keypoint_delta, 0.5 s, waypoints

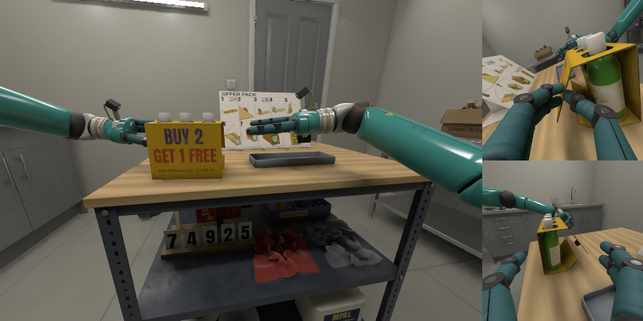R 34 28 409, -99 11 12, 12 0 99, 114, tips 0 -66 145, 12 65 147, -12 65 147. L -209 47 455, 99 11 9, 3 45 -89, 0, tips 0 8 145, 12 -4 146, -12 -7 146. Base. Head -2 15. Camera 922, 0 26 97, 100 0 0

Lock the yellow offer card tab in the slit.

R500500500499500495500500504t500500500i500500500m500500501 L500505496500497496500502498t500482491i500509495m500519490 B500500500 E499500
